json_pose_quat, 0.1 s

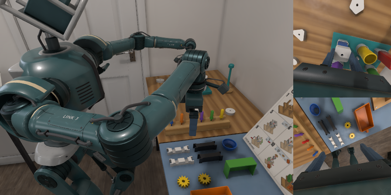R 484 -67 250, 0 0 -100, 0 -100 0, 110. L 511 515 116, 0 0 -100, -23 97 1, 44. Base. Camera 430 -574 660, -15 83 -53, 99 13 -7
{"right": {"position": [0.484, -0.067, 0.250], "rotation": [0.000, 1.000, 0.000, 0.000], "gripper": 0.110}, "left": {"position": [0.511, 0.515, 0.116], "rotation": [0.002, 0.116, -0.993, -0.003], "gripper": 0.044}, "base": [0.000, 0.000, 0.000]}

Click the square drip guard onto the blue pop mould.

{"right": {"position": [0.483, -0.068, 0.251]}, "left": {"position": [0.511, 0.515, 0.133], "rotation": [0.001, 0.116, -0.993, -0.003], "gripper": 0.034}}
